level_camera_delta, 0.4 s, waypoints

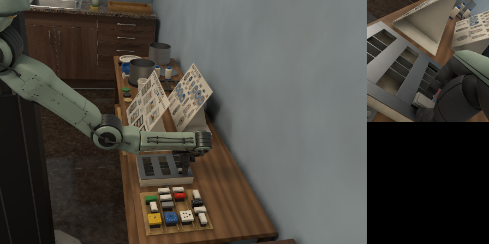R 101 866 1116, 0 100 2, -20 -2 98, 6, tips 19 38 148, 21 73 150, 8 53 76, -13 51 68. Base. Camera 927, 6 49 87, 99 -12 0

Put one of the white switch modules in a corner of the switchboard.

R500498500500500500501t500499500i500501500m500499501r500500500 B500500500
